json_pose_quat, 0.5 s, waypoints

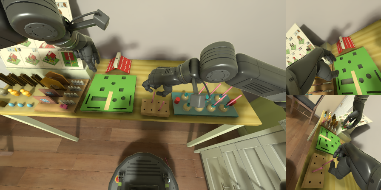R 405 -35 908, 11 13 -99, 32 93 16, 5, tips 18 32 106, 18 61 108, 6 43 74, -10 40 66, -22 40 59. L 479 196 983, 0 0 -100, -98 -21 0, 32, tips 15 -23 124, 24 -70 125, 7 -70 125, -10 -40 66, -21 -39 59. Base. Camera 164 2 1238, 57 2 -82, 2 -100 0
{"right": {"position": [0.405, -0.035, 0.908], "rotation": [0.044, 0.166, 0.982, 0.073], "gripper": 0.005, "thumb": [0.018, 0.032, 0.106], "index": [0.018, 0.061, 0.108], "middle": [0.006, 0.043, 0.074], "ring": [-0.010, 0.040, 0.066], "little": [-0.022, 0.040, 0.059]}, "left": {"position": [0.479, 0.196, 0.983], "rotation": [0.001, 0.778, -0.628, 0.000], "gripper": 0.032, "thumb": [0.015, -0.023, 0.124], "index": [0.024, -0.070, 0.125], "middle": [0.007, -0.070, 0.125], "ring": [-0.010, -0.040, 0.066], "little": [-0.021, -0.039, 0.059]}, "base": [0.000, 0.000, 0.000]}

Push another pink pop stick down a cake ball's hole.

{"right": {"position": [0.405, -0.035, 0.901], "rotation": [0.045, 0.166, 0.982, 0.073], "gripper": 0.000, "thumb": [0.018, 0.037, 0.106], "index": [0.019, 0.051, 0.108], "middle": [0.006, 0.044, 0.073]}, "left": {"thumb": [0.015, -0.024, 0.124], "index": [0.024, -0.071, 0.125], "ring": [-0.010, -0.041, 0.065]}}
